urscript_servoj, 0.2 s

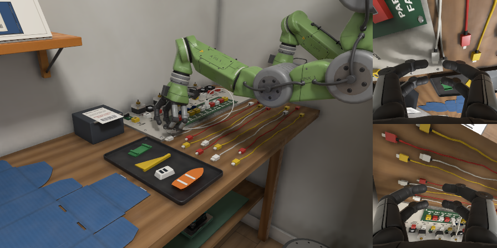R joints 3 -43 78 86 70 -151 -47, 403 -185 88, 12 12 -99, -34 94 7, 26, tips 18 -21 130, 18 21 130, -18 21 131, -18 -21 131. L joints -3 -3 62 46 26 -125 28, 558 249 33, 8 30 -95, -97 26 0, 24, tips 18 21 131, 18 -20 131, -18 -20 131, -18 20 130. Torso joints 647. Base. Camera -28 831 416, 60 -69 -41, -75 -66 1
servoj([0.0567, -0.7509, 1.3592, 1.4944, 1.2229, -2.6273, -0.8209]) # right
rq_move(202) # right
set_thumb([0.018, -0.021, 0.130]) # right
set_index([0.018, 0.021, 0.130]) # right
set_middle([-0.018, 0.021, 0.131]) # right
set_ring([-0.018, -0.021, 0.131]) # right
servoj([-0.0517, -0.0594, 1.0879, 0.8001, 0.4503, -2.1806, 0.4863]) # left
rq_move(206) # left
set_thumb([0.018, 0.021, 0.131]) # left
set_index([0.018, -0.020, 0.131]) # left
set_middle([-0.018, -0.020, 0.131]) # left
set_ring([-0.018, 0.020, 0.130]) # left
set_torso([0.647])
set_base([0.000, 0.000, 0.0000])

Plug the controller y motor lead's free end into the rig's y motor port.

set_index([0.018, 0.022, 0.130]) # right
servoj([-0.0521, -0.0559, 1.0614, 0.7993, 0.4300, -2.1450, 0.4721]) # left
set_thumb([0.018, 0.020, 0.131]) # left
set_ring([-0.018, 0.020, 0.131]) # left
